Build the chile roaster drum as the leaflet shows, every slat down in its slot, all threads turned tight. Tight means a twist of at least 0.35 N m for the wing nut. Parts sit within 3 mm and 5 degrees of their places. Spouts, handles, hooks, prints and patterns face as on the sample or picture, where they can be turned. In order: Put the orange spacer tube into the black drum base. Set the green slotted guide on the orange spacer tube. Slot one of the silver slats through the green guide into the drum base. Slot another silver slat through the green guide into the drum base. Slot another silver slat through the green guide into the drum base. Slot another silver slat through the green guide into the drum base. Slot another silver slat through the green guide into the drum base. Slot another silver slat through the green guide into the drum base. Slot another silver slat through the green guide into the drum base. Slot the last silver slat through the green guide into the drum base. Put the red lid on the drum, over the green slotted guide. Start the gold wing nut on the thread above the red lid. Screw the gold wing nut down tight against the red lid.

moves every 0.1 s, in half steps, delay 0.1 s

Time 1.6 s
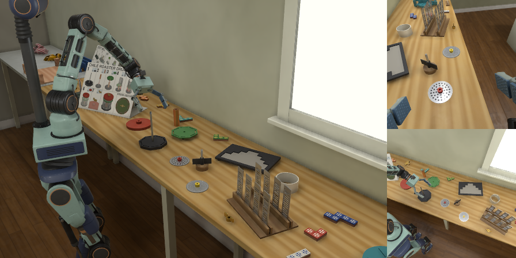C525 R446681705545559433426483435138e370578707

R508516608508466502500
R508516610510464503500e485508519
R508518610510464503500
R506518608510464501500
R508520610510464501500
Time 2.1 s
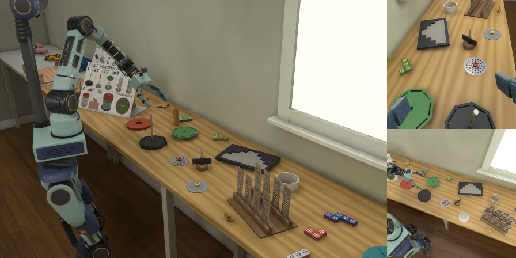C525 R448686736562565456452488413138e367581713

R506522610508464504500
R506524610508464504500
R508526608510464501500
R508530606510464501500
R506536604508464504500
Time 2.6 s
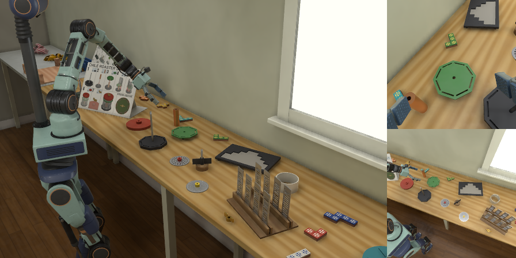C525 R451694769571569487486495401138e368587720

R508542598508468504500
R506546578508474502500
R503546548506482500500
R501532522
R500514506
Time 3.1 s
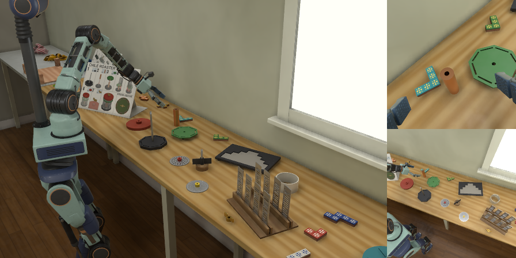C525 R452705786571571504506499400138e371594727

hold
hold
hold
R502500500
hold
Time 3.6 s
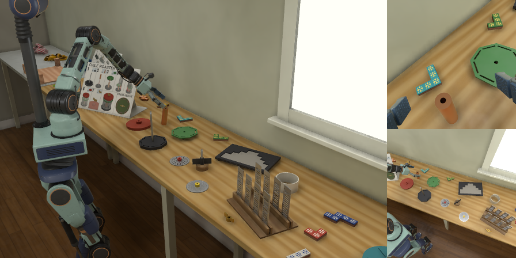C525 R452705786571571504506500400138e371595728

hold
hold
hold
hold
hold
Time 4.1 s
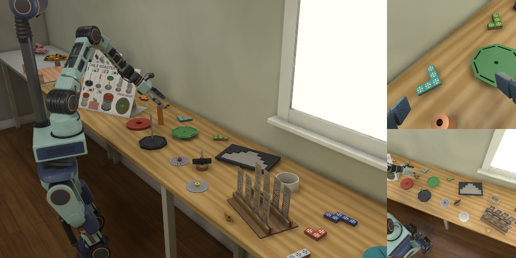C525 R452705786571571504506500400138e371595728

hold
R490484505
R477470509500498500500
R451478519
R433500524500500502460
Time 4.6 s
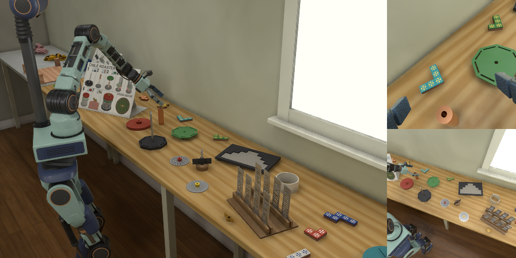C525 R448701788571570505507500400138e370593726

R430520528500500500460e465512520
R437532526500500500460e465520526
R457538517498500500460
R482534507498500500460
R496520502500500500460
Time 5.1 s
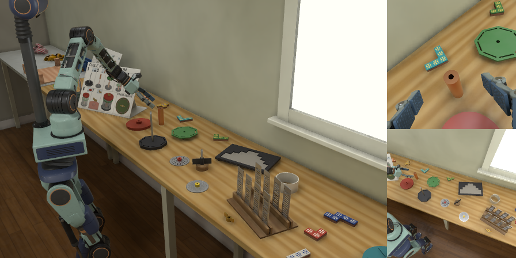C525 R433708794571571504507499400096e362596731

R500506500502500500469
hold
hold
R500500500
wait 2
R516514501
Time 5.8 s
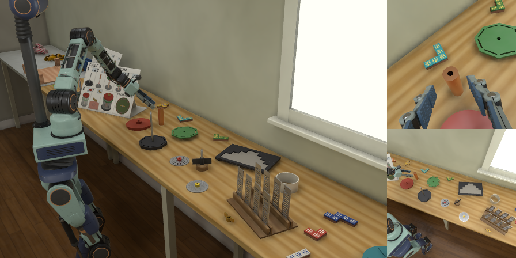C525 R433710794571571505507500400058e362597732

R532530500498502502500
R540542502
R538540504500500500500
R532532502
R522522503
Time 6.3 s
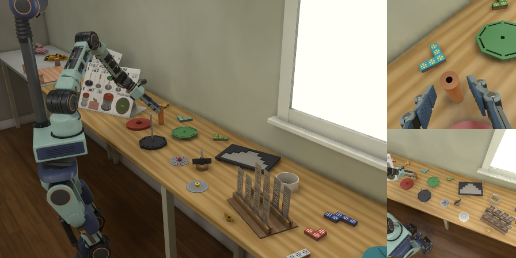C525 R441718794570571503506499400058e366604736

R512512501
hold
R500500500
hold
R500500500500500500460
R500500500500500500460
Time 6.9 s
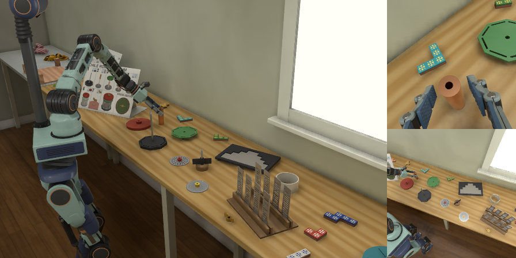C525 R444721794570571504506499400058e368606737

R500500500500500500460
R500500500500500500460
R500500500500500500462
hold
R500496500
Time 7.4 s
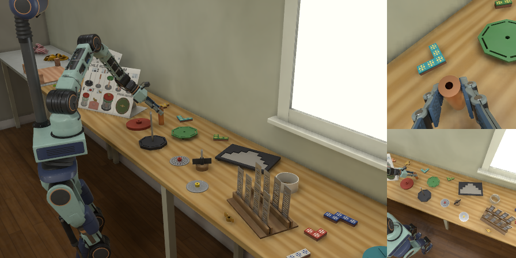C525 R444721794570571504506499400031e368606737

R500476496
R499454490500502500500
R500432466500506500500
R501422442500508500500
R500422426500510500500
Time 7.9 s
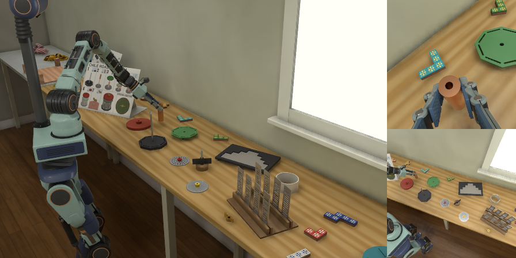C525 R444712791570571503505499400031e368599733

R499424420500512500500
R501428416498514500500
R501430412498516500500
R501432412498514500500
R501432412498514500500
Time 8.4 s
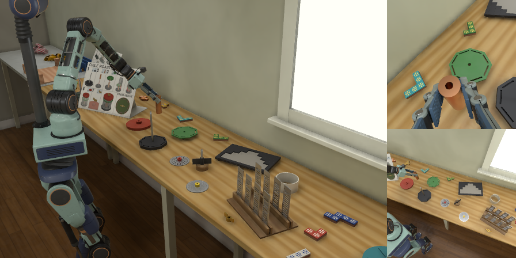C525 R443689767570571495493500400031e364578710

R501432410500516500500
R501434410500516500500
R501438408498514500500
R499446410498514500500
R500470428498512500500
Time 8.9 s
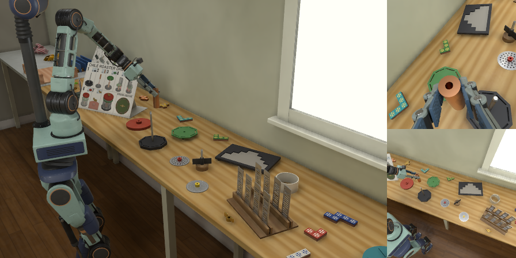C525 R443671742569571487481500402031e359568688

R501492450498510500500
R501502476
hold
hold
hold
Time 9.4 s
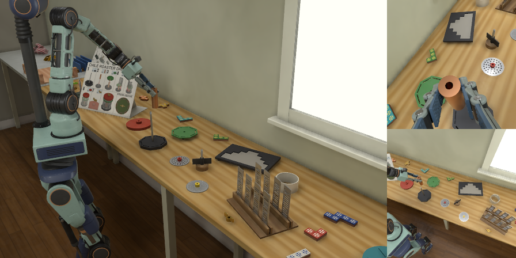C525 R443669733568571482475499403031e359567685

hold
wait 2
R487504489
R475508477
R471510476
R479512483
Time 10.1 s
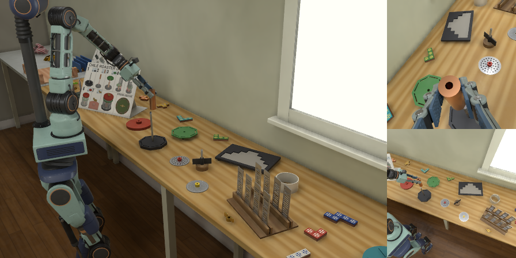C525 R439670730568571483475500403031e358566683

R490510493498502502500
hold
hold
hold
hold
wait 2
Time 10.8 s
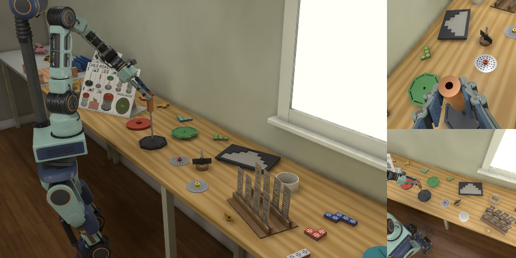C525 R437672729567571481475499403031e357566682

R500502498
R500506500
R500510500
R500512500
R500510500
R500510500
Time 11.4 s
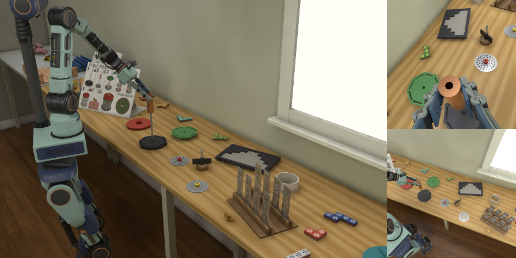C525 R437674729568571481475499403031e358566683

R500510500
R500510500
R500508500
R500508500
R498510500
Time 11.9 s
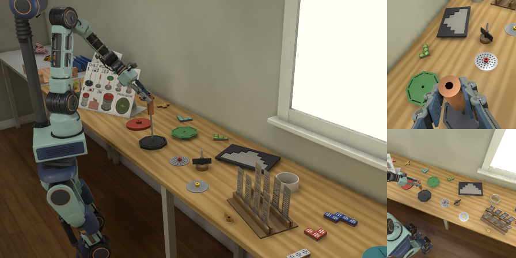C525 R437676729568571481475499403031e358567685

R498514500
R500516500
hold
R502502502500500500500
R502502500
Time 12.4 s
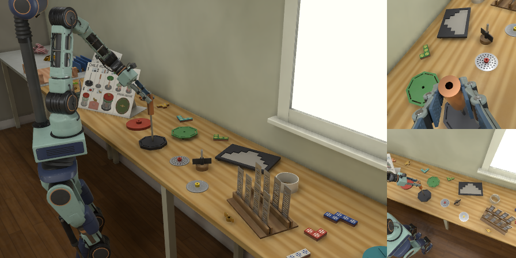C525 R437676729568571481475499403031e358567685

R502502500500500502500
hold
hold
hold
hold
R498502498
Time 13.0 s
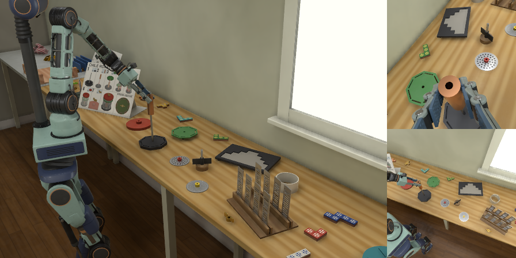C525 R437676729568571482475499403031e358567685

hold
R498504498
R500502498
R502500498
hold
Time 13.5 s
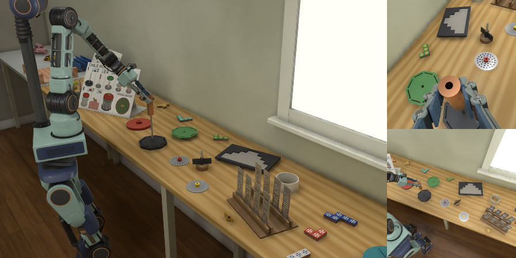C525 R437677728568571482475499403031e358567685

R502500502500500500500
hold
R498500502
hold
hold
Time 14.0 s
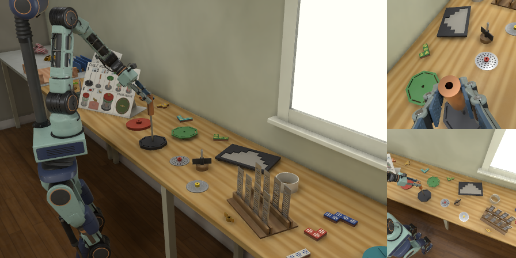C525 R437677729568571482475499403031e358567685

hold
R500504498
R500506498
R500506500
R500506500
hold
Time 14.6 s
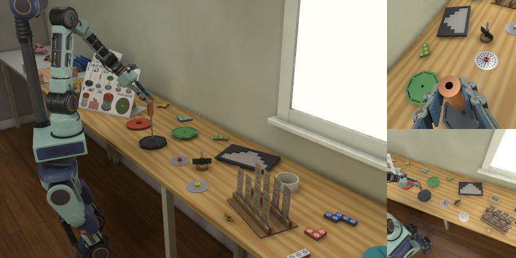C525 R437678729568571482475499403031e358567686

R500502500
hold
hold
R500526500
R500556500
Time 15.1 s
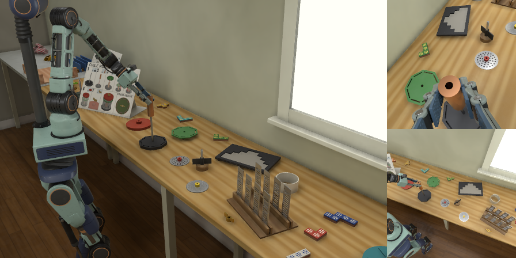C525 R437679729568571482475499403031e358567686

R502576500
R500584500
R500586500
R500586500
R500582500
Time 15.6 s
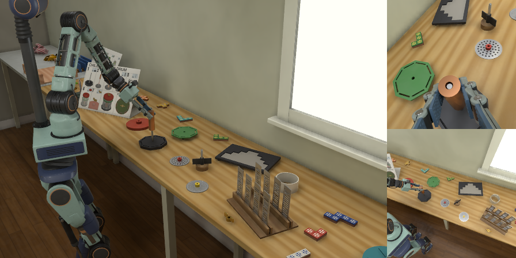C525 R437703729568571482475499403031e365576707

R500574500
R500552500
R500532498
R500514498
R500504500
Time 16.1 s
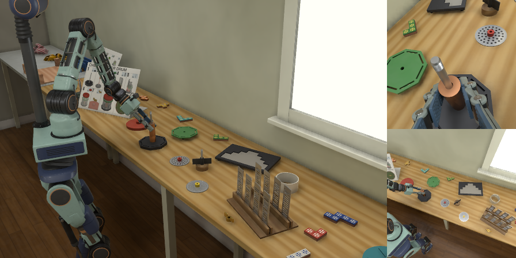C525 R437716728568571482475499403031e367584717

hold
hold
R500500500500500500518
hold
hold
hold
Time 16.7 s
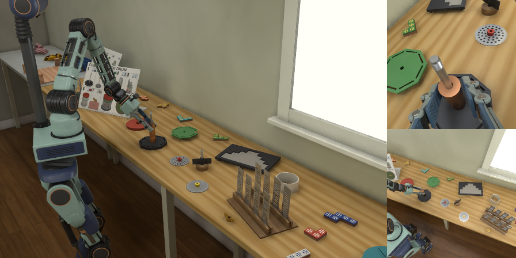C525 R437716728568571482475499403049e367584717

hold
hold
R490490503
R472470508
R466442508
R478416505
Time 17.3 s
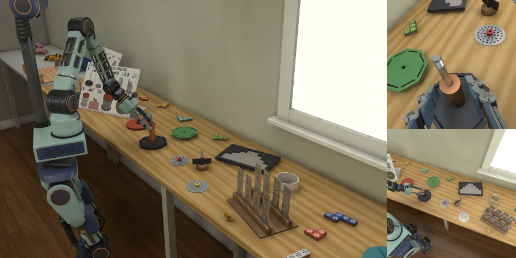C525 R434713729568571482475499403049e366582715

R488402505498498500500
R494398506496496500500
R493418518490492501476
R488454533480484499500
R484486543474478498500
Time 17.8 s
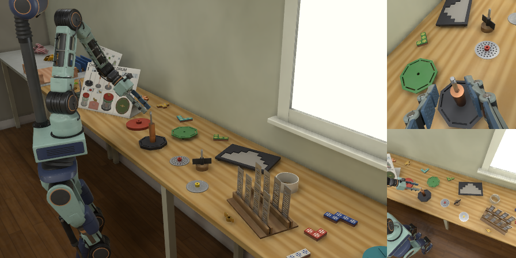C525 R430689732568571482479496402049e359570694

R485506545472476496500
R487518545472474496500
R488526543474474498500
R488532541474474498500e493528554
R492530537474474498500
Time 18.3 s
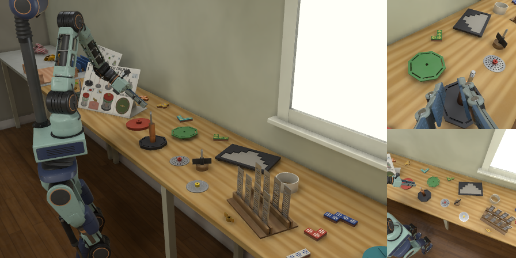C525 R426690744574565481501471404025e359575705

R496530534474476498500
R500530530474474498500
R504530528474474498500
R507528524474474498500
R511530519474474498500
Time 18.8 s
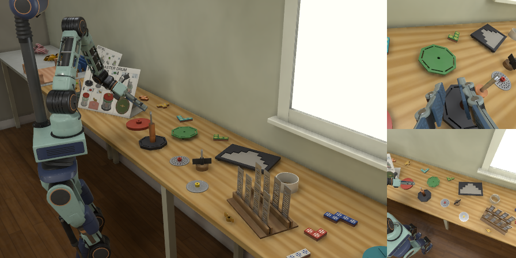C525 R426698753580558484522448418025e359583718

R515530515474474500500
R521530513474476500500
R525528509474476498500
R528528504474474498500
R532528500474474498500
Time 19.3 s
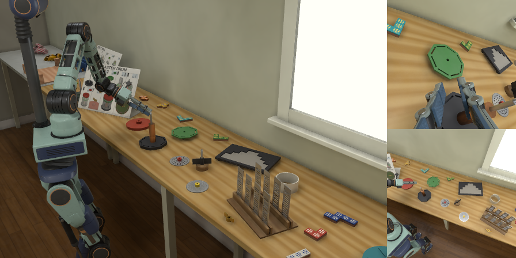C525 R431707757584553489539427444025e361592727

R536530498474474498500
R538530498474474498500
R540532494474474500500
R543532489474476500500
R545536489474476498500
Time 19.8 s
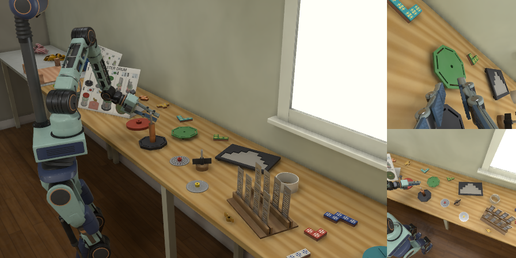C525 R442716756587550497548416475025e366599733

R545540489474476498500
R538546492478478499500
R528546494486484499500
R514534495492492498500
R506516498
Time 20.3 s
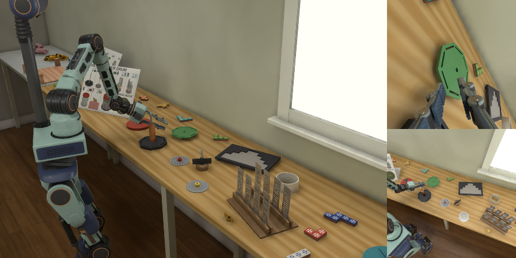C525 R452728753587549503549413501025e371609738

hold
hold
hold
R512516499
R524532501
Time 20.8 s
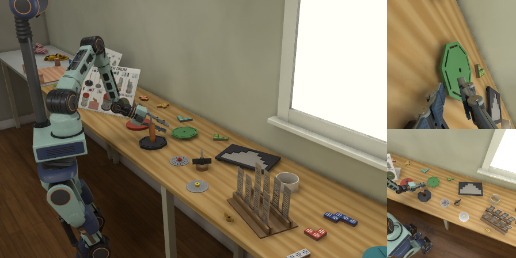C525 R453730753587549503549413502025e372611739

R528532502
R522524501
R518512499e506512506
R518504501
R518502503
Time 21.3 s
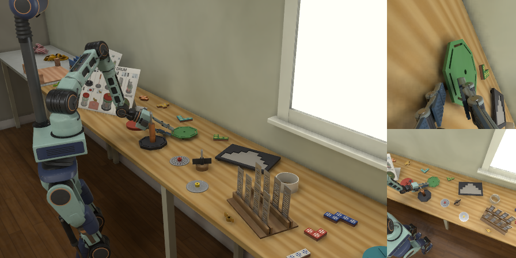C525 R459735753587548503548413502025e376616741

R518502501
R512500501
hold
hold
R502502500
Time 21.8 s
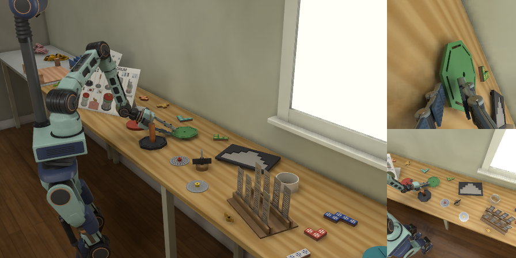C525 R462735754587549503549413502025e377617741

hold
R502500500500500494500
R502498500501500486493
R504490500501500480500
R506480502501498476492
R506476502501498476500
